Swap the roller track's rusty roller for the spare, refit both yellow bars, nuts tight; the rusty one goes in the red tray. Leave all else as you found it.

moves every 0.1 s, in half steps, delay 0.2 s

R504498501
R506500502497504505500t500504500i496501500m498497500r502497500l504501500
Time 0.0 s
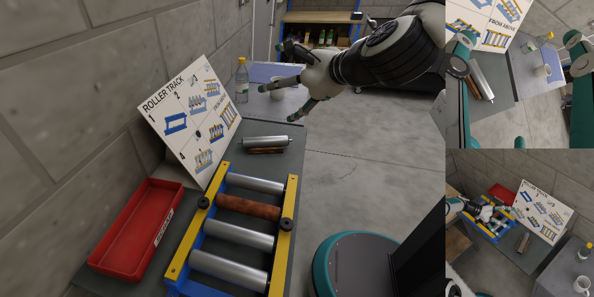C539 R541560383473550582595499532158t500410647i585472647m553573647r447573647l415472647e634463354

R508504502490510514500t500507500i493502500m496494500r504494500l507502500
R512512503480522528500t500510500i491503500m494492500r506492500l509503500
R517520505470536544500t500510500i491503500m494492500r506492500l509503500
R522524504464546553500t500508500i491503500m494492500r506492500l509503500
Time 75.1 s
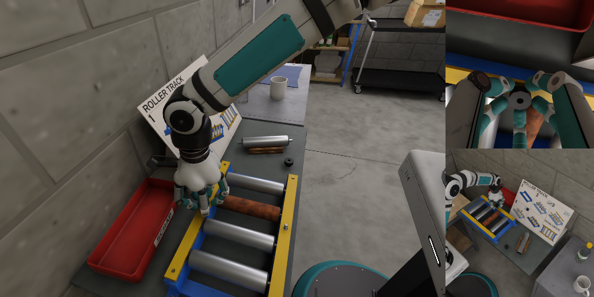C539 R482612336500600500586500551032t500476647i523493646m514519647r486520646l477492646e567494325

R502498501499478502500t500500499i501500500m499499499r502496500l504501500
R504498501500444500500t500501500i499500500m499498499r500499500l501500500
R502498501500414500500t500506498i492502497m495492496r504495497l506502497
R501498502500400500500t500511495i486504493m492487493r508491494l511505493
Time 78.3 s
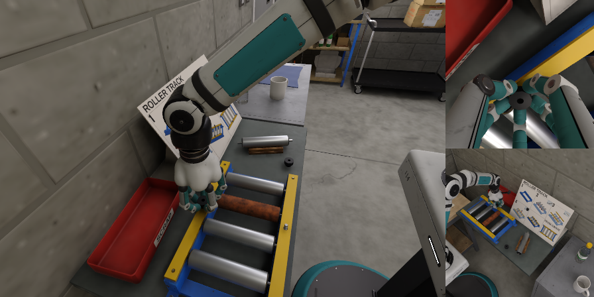C539 R482612336500600500594500465024t500481646i519493646m512517647r488516646l482494646e567494325

R504496501499502502500t500506497i492504496m496491496r505494496l507504497
R504496501499504502500t500499500i499500500m500499500r500499500l501500500
R504496501498506499500i501500500m500501500r499500500l499500500
R504498501498514499500r500501500
R502498501500546500500t500500499i500501499m500501499r500501499l499500499
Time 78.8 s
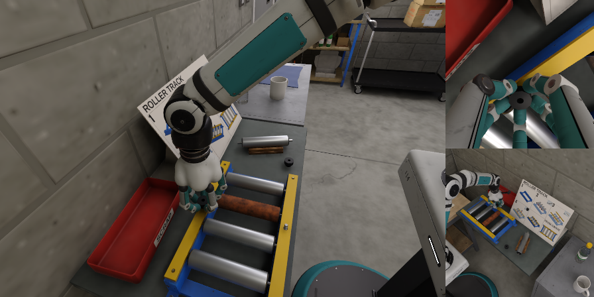C539 R482612336500600500593501463025t500480647i520493647m512517647r488517646l481493646e567493325

R504498501500580500500t500499499i501500499m501501499r499501499l499500499
R504498501500598500500t500497499i503499499m502503499r497503499l497499499
R502498501500604500500t500497500i504499500m502503500r498502500
R502498501500604500500i502500500m501502500l498499500
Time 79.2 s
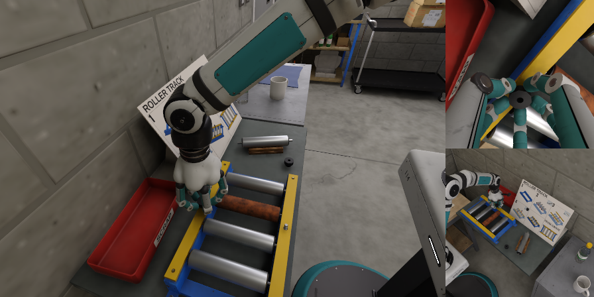C539 R482612336500600500576500435029t500478647i521492646m513518647r487518646l479493646e567493325

R501498502500606500500r500500501
R501498502500606500500l500500501
R504498501500606500500l499500501
R504498501500606500500
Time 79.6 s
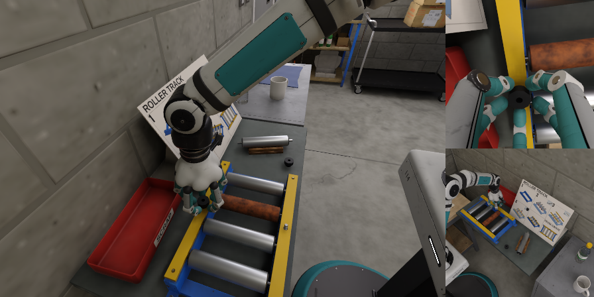C539 R482612336500600500498500400034t500475647i524492646m515521647r485520646l477492646e567493325

R502498501500606500500
R502498501500606500500r499500500
R502498501500604500500
R503498503500604500500
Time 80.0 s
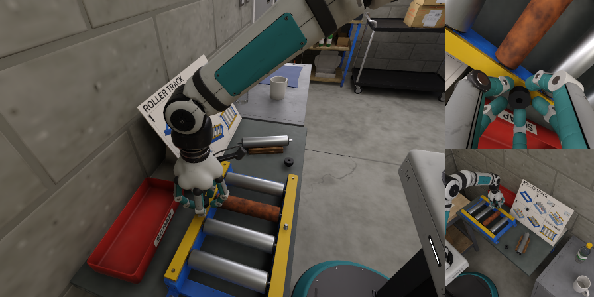C539 R482612336500600500428500431034t500475647i524492646m515521647r486520646l476492646e567493325

R503498503500606500500
R502498501499606502500
R502498501499606502500
R504498501500606500500
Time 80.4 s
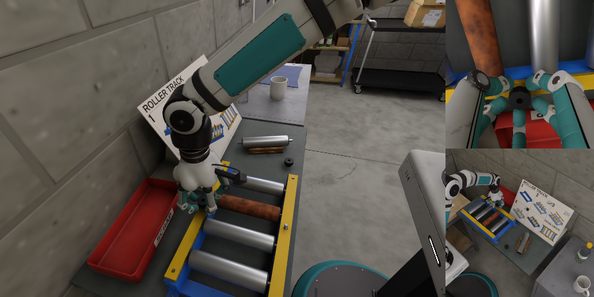C539 R482612336501600501400501493034t500475647i524492646m515521647r485520646l476492646e567494325

R503498503498606499500
R502498501500606500500
R502496501500606500500
R502498501500606500500
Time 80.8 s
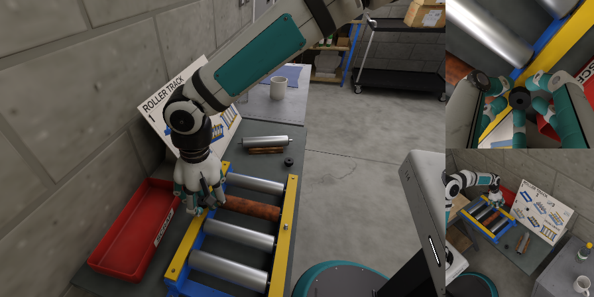C539 R482612336500600500425500566034t500475647i524492646m515521647r485520646l476492646e567494325

R503498503499606502500
R504498501499604502500
R504496501500604500500
R502498501500606500500
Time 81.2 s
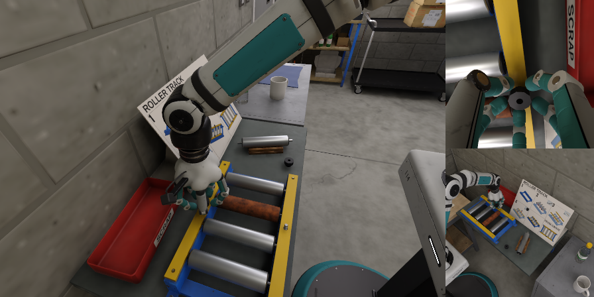C539 R482612336500600500494500600034t500475647i524492646m515521647r485520646l476492646e567494325

R502498501500606500500
R502498501500604500500
R503498503500570500500
R503498503500528500500
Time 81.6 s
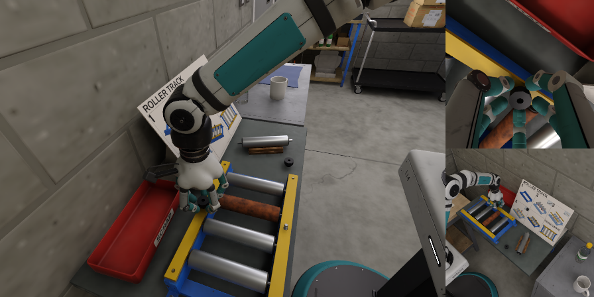C539 R482612335500600500566500575034t500475647i524492646m515521647r485520646l476492646e567494325

hold
R502498501
Rt500501500m500499500r501500500l501500500
R502498501500498500500t500504500i497501500m498496500r503497500l504501500
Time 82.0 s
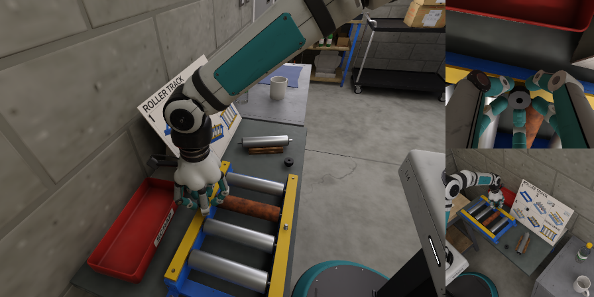C539 R482612336500600500586500550034t500475647i524492646m515521647r485520646l476492646e567494325

R502498501500496500500t500505500i493502500
R504498501500494500500t500505500i496501500m497496500r503496500l504501500
R504498501499490502500t500505500i496502500m497496500r503496500l505501500
R504498501499462502500t500500499i501500500m500500499r500500499
R504498501500426500500t500504498i494502498m497495497r504495497l504502498
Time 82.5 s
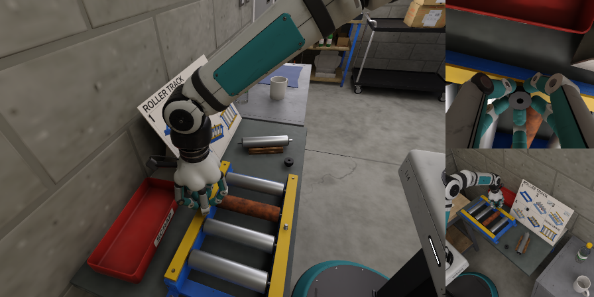C539 R482612336500600500585500553027t500479647i521493647m513518647r487518647l480493647e567493325

R502498501500404500500t500509495i487503493m493489493r508490493l510505493
R501498502500398500500t500514493i481505489m489484490r512485490l516507490
R501498502500396500500i481505489m489484490r512485490
R502496501500394500500
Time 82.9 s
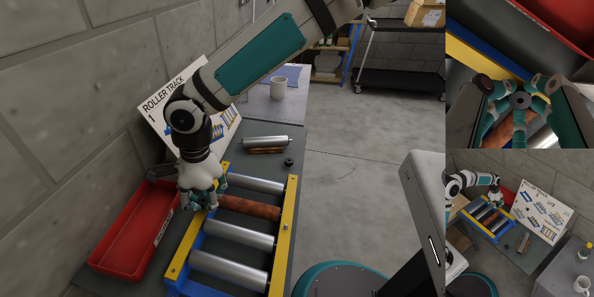C539 R482612335500600500543500590025t500480646i520494646m512517646r488517646l481493646e567494325

R502496501500394500500i482504490
R502496501500394500500m491484490
R502496501500394500500l516508490
R502496501500394500500
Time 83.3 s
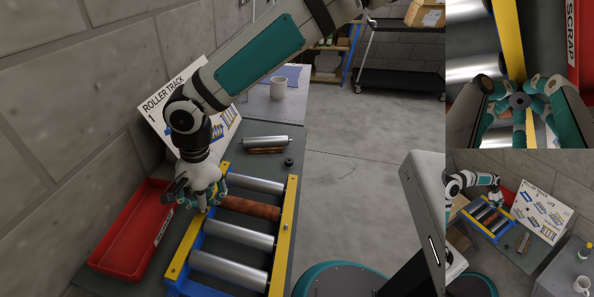C539 R482612336500600500476500597024t500481646i519494646m511517646r488516646l482493646e567494325

R502496501500394500500
R502496501498394499500
R502496501498394499500
R502496501499394502500
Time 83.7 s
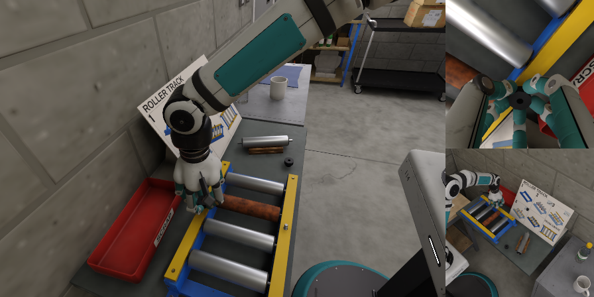C539 R482612336500600501414500552024t500481646i519494646m511517646r488516646l482493646e567494325

R502496501499394502500
R502496501500394500500
R502496501500394500500
R502496501500394500500
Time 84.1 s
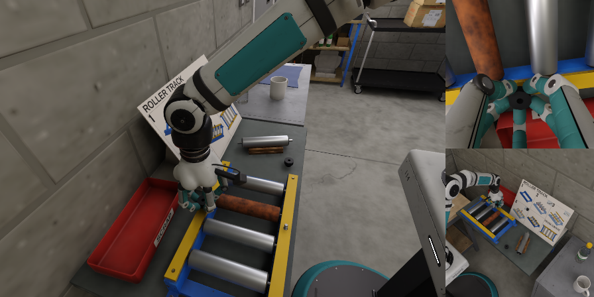C539 R482612336500600500403500475024t500481646i519494646m512516646r488516646l482493646e567493325

R502496501500394500500
R502496499500394500500
R502496499500394500500
R504496501499394502500
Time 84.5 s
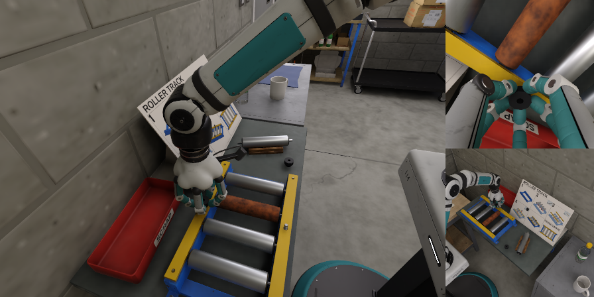C539 R482612336500600500449500414024t500481646i519494646m512516646r488516646l482493646e567494325

R504496501499394502500
R504498501500394500500
R502498501500394500500
R502498501500394500500
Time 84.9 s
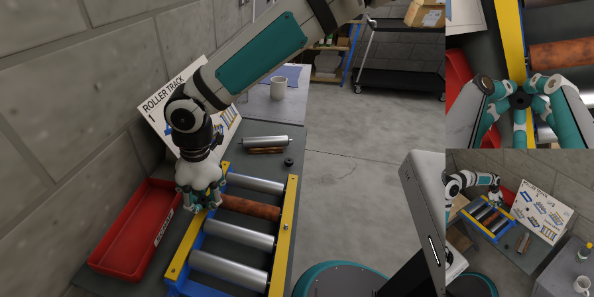C539 R482612336499600500535500406024t500481646i519493646m512516646r488516646l482494646e567493325

R504498501500396500500
R504496501500422500500
R504494501500464500500
R504492501
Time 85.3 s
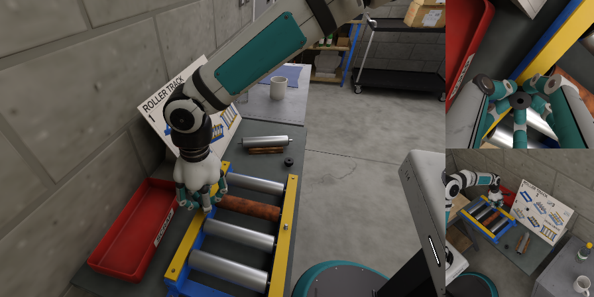C539 R482612336500600500590500457024t500481646i519493646m512516646r489516646l482494646e567493325

R504492501
hold
R501496502
hold
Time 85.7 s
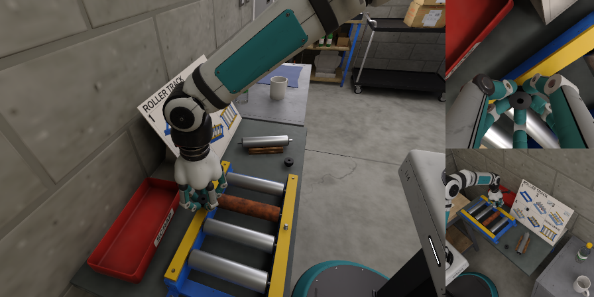C539 R482611335500600500593500464024t500481646i519493646m512516646r489516646l482494646e568493325

hold
R504496501i482505490r510485491l515507491
R504486501
R504474501
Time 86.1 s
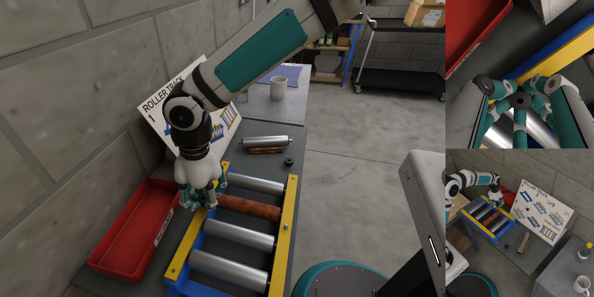C539 R482610336500600500593500464024t500481646i519493646m512516646r489517646l482494646e568493325

R510462509500510506500
R520460520501522513500
R533472531500538523500
R543486542499552529500
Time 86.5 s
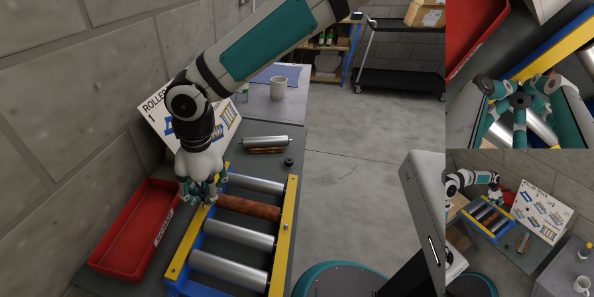C539 R483605337497600500591503459024t500481646i519493646m512516646r488516646l482494646e571491325

R550492546498558532500
R550492548497560534500
R548492546495558536500
R548494546491558535500
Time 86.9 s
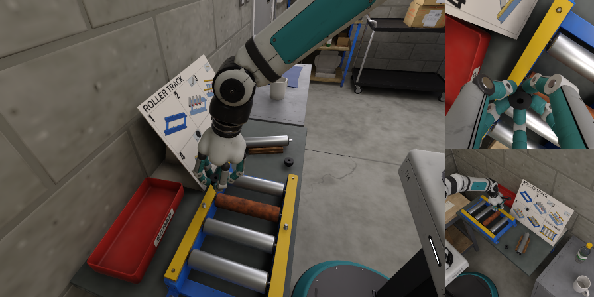C539 R492602347473596506562522425024t500481646i519493646m512516646r488516646l482494646e589481326

R548496546490556530500
R548496547487556526500
R546496547485554519500
R546498547481554510500
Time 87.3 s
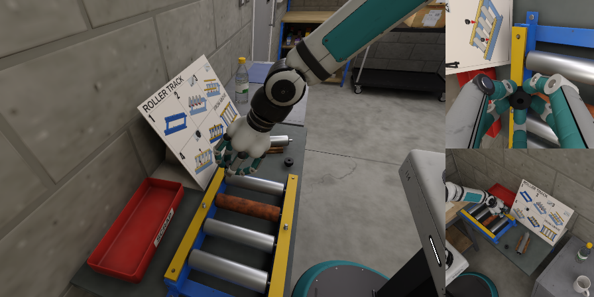C539 R502601357456589514519524405024t500481646i519493646m512516646r488516646l482494646e602477325

R546500547478556496500
R543500548474556487500
R543502548473556483500
R543504548473556478500
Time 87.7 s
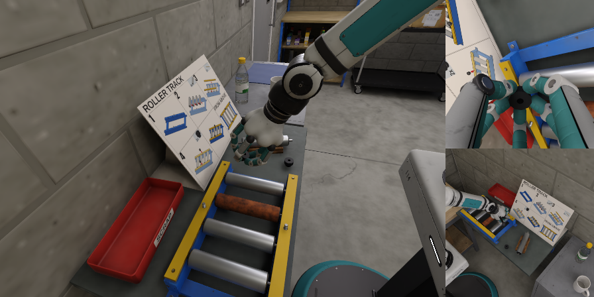C539 R510601365460590517483511402024t500481646i519493646m512516646r488516646l482494646e605476325

R543504548473558476500
R541504548475558475500
R541506548478558474500
R540514545479554476500
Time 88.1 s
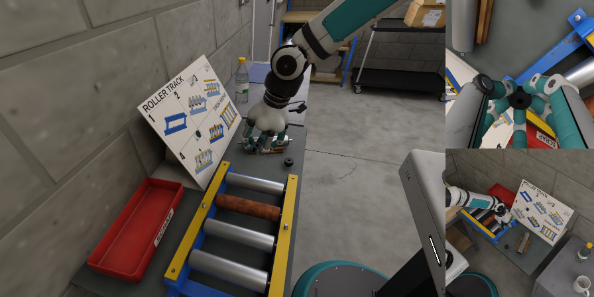C539 R521602377483598509440497420024t500481646i519493646m512516646r488516646l482494646e601478330

R531536533486542482500
R521560522491526487500
R510576509496512493500
R503578503i482506490m490485491
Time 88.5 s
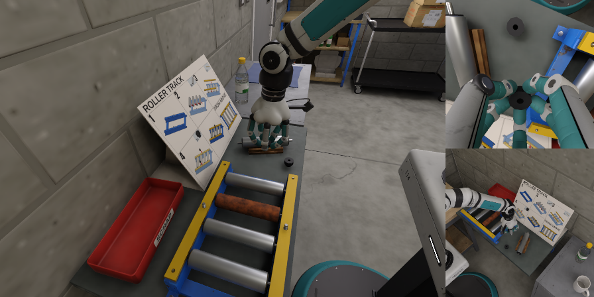C539 R527608383498600501419499442024t500481646i519493646m512516646r488516646l482494646e595481336

R502564499
R504546499
R504530501
R502522501
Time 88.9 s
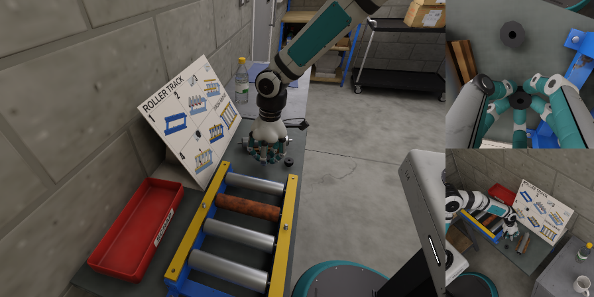C539 R528623384501600500417500445024t500481646i520494646m512516646r488516646l482494646e586486343

hold
R502502501
hold
hold
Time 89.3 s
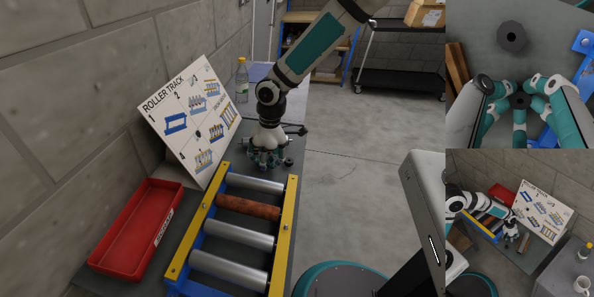C539 R528627384500600500417500445024t500481646i520494646m512516646r488516646l482494646e583488345

Rt501510495i486504492m492488493r508489493l512505493
R502496499t500503499i495502498m497496498r503496498l504502498
Rt500499500i501500500m500501500r499500500l499500500
R502496501
R502496501t500499500m500500499r500501500l499500500
R502492501i500500499m501500499r500501499
R502484501t500497499i502499499m502502499r499502499l497499499
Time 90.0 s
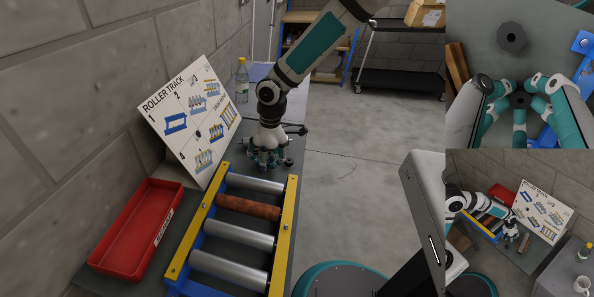C539 R528627384500600500417500445027t500479647i522493647m513518647r487518647l480493646e583488345

R502472501t500493500i506498500m504505500r496505500l494498500
R502454501t500494500i506498500r497504500
R502442499i503499501m502503501
R502442499r499501500
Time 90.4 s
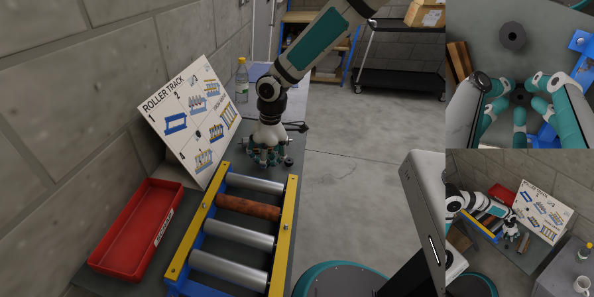C539 R528623384500600500417500445036t500474646i525492646m516521646r485521646l476492646e587486343

R500450500
R500462500
R502474501
R502484501
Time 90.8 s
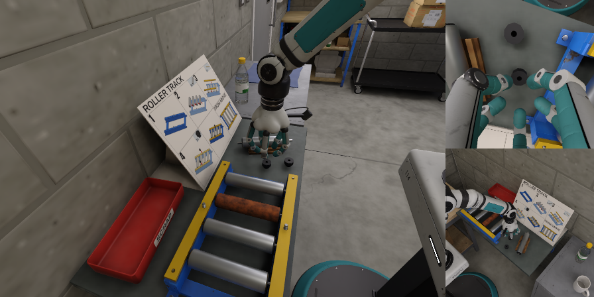C539 R528611384500600500417500445040t500472647i527492647m517523647r484523646l474491646e592482339

hold
hold
hold
Rt500497502i504498501m501502501r498502502l495498502
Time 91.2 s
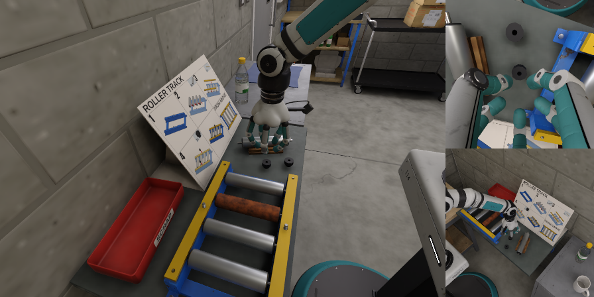C539 R528609384500600500417500445040t500472647i527492647m517523647r484523646l474491646e593482339

Rt500482505i523492505m510514504r489514505l481494505
Rt500461505i548484503m523532505r477532505l442481500
Rt500450500i566479490m530542500r470542500l425476485
Rt500461496i558481482m526536495r474536495l439480478
Rt500476494i539487480m515521494
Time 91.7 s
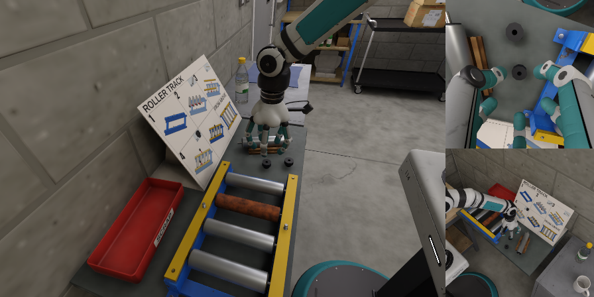C539 R528609384500600500417500445077t500452652i549484652m527537652r473537652l450484652e593482339

Rl486496489
Ri509497492l494498495
Ri504499496
R502490499t500509500i504499496m498498500r502498500
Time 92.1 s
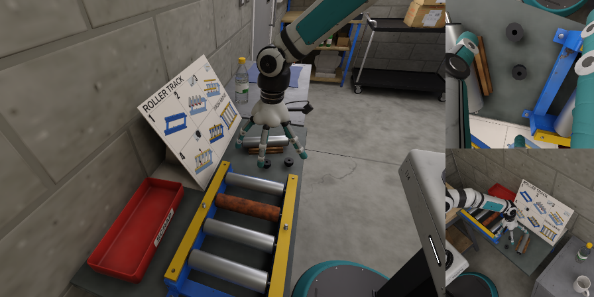C539 R528609384500600500417500445158t500410647i608465633m552572647r448572647l389464630e593482339

R503476497501502502500t500513500m496495500r504495500
R500470485504508509500t500512500i503499497m495492500r506492500
R494474466510516519500t500508499m494492499r506492499
R491482448514522526500t500506500m494492500r506492500
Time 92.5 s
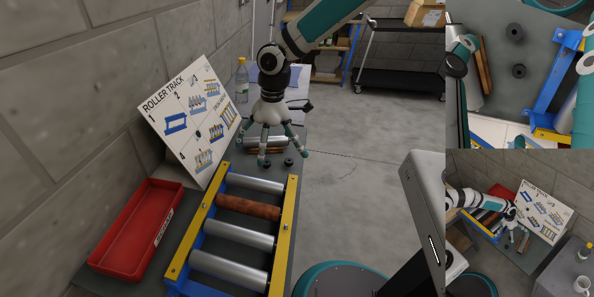C539 R528606384499600501416499446149t500421647i610464632m549568647r450568647l387463629e596480336

R489488437512526532500t500504500m494492500r506492500
R488492435509528537500t500504500m494491500r506491500
R488492435504526540500t500505500m494491500r506491500
R490494433499526537500t500506500m494491500r506491500
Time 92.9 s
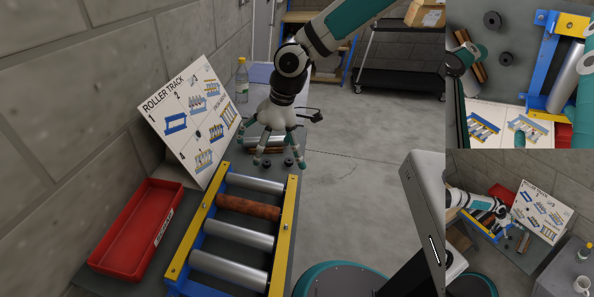C539 R525603374483598510410488458130t500428647i610464632m543559647r457559647l387463629e605477328

R492494434494524531500t500507500m494491500r506491500
R497496433488524524500t500508500m493491500r507491500
R501498432482524512500t500508500m493491500r507491500
R504500429478524498500t500508500m493491500r507491500
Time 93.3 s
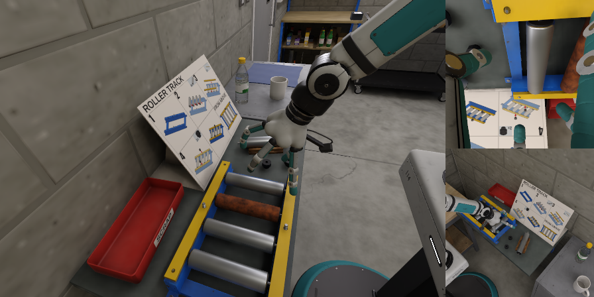C539 R522601358458589517410462478104t500436647i610464632m534547647r466547647l387463629e617475320

R508502428474524487500t500508500m493491500r507491500
R513504427474524479500t500509500m493491500r507490500
R515504425475526471500t500509500m493490500r507490500
R515504425478526465500t500510500m496494500r503495500
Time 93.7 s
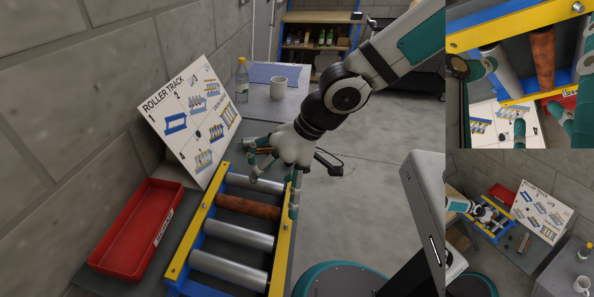C539 R523601344462592511408462499082t500445647i610464632m527537647r473537647l387463629e619475319

R515504427483526462500t500511500m497495500r503495500
R515508436488524466500t500511500m497496500r503496500
R514512448492520473500m499499500r501499500
R509516465497512481500t500510496i502500498m493491496r507491496l502501502
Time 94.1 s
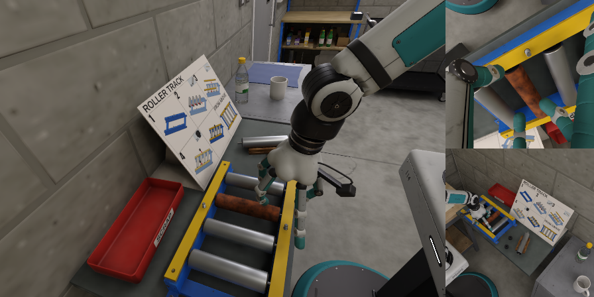C539 R527603326488599502404488524057t500460647i610464632m521528647r479528647l387463629e611475319

R506520485499506489500t500501500i503499497m499499500r501499500l499500500
R505518497t500500501m500499500r501500500
Rt500508498i502499498m496495498r504495498l502501501
Rt500501500i504499496m501502500r499502500l501500500
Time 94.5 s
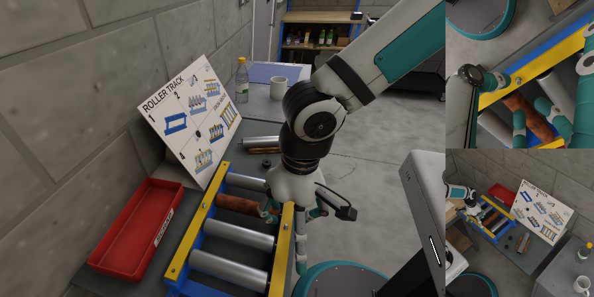C539 R528607320500600501405500532044t500467646i610465632m517523646r483523646l387463629e604476319

Rt500499501m502503501l498499498
Rl498499498
R502506501t500502501i503499497m499498501r501498501l496499496
R499520502t500505500
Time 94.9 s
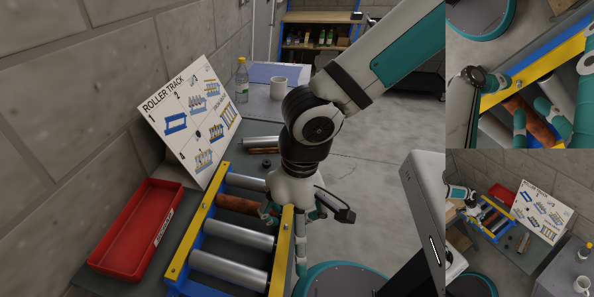C539 R528607320500600501405500532044t500469646i610464632m517524646r483524646l391465633e604476319

R499532502l497499497
R501536502t500508497i501499499m496494497r504495497l498499498
R504532501t500501500i502499498m499499500r501499500l497499497
R504526501i503499497l496499496
